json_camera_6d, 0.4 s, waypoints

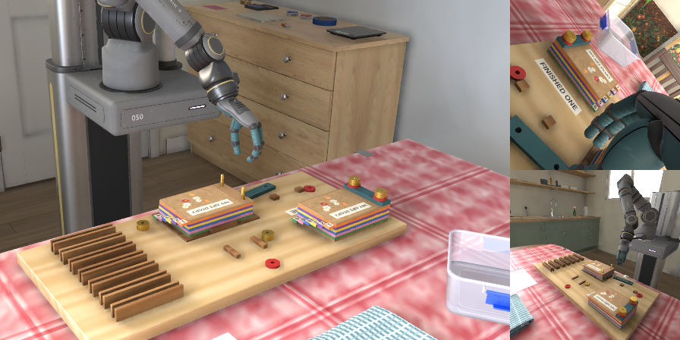R -20 -35 1306, -4 92 39, 75 29 -60, 30, tips 13 18 104, 18 60 105, 4 61 106. Base. Camera 600, 4 -92 -39
{"arm": {"position": [-0.020, -0.035, 1.306], "rotation": [0.664, -0.269, 0.698, 0.746, 0.287, -0.600], "gripper": 0.030, "thumb": [0.013, 0.018, 0.104], "index": [0.018, 0.060, 0.105], "middle": [0.004, 0.061, 0.106]}, "base": [0.000, 0.000, 0.000]}

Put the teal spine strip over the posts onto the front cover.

{"arm": {"position": [-0.006, -0.004, 1.319], "rotation": [0.669, -0.269, 0.693, 0.742, 0.290, -0.604], "gripper": 0.035, "thumb": [0.013, 0.015, 0.104], "index": [0.018, 0.063, 0.105], "middle": [0.004, 0.064, 0.106]}, "base": [0.000, 0.000, 0.000]}
